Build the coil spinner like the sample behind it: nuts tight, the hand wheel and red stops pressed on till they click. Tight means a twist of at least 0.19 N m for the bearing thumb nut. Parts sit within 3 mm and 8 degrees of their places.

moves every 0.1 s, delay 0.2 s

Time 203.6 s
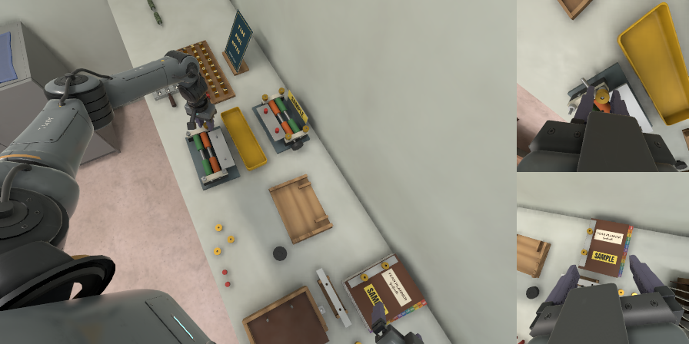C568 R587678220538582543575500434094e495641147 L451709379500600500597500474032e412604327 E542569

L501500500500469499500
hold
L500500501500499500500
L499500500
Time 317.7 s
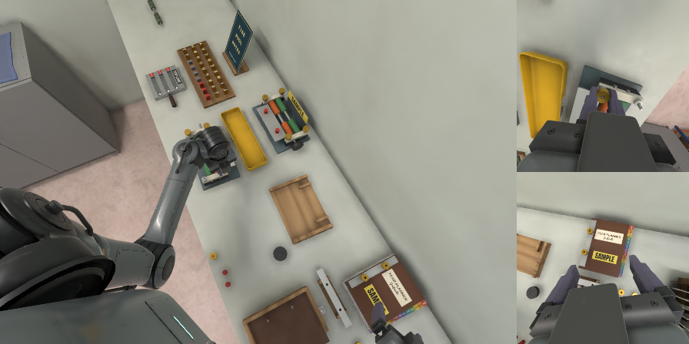C568 R587678220538582543575500434094e495641147 L470709333499600500410500456022e439652253 E542569

L502499499499550500500e509499506
L502499499499531500500
L502499499500511500500
hold
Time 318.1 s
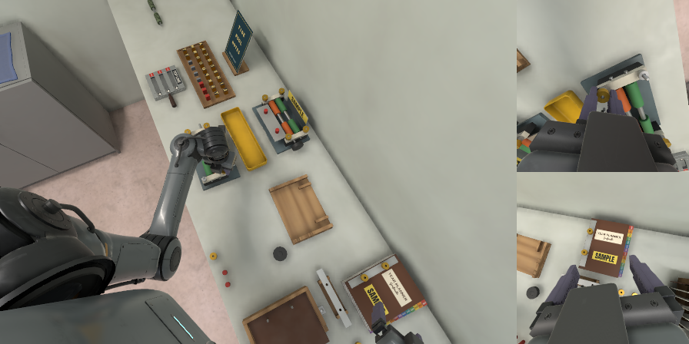C568 R587678220538582543575500434094e495641147 L470709333500600501406500534022e442651257 E542569

hold
L501499499500498500510
L501499499500496500509
L501499499500492500500
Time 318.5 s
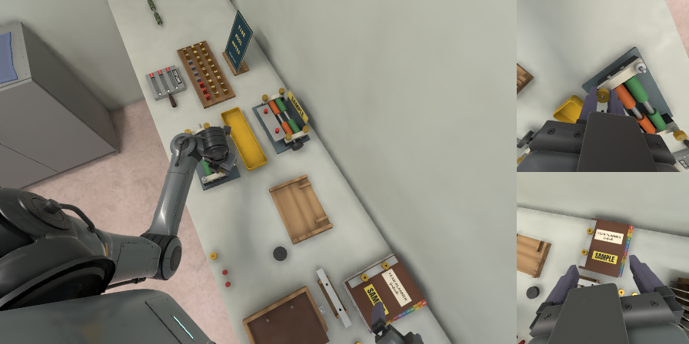C568 R587678220538582543575500434094e495641147 L470710333500600501410500543022e442651257 E542569

L501499499500485500500
L501500500500469500500
L500500501500453500500
L499500500500446500500
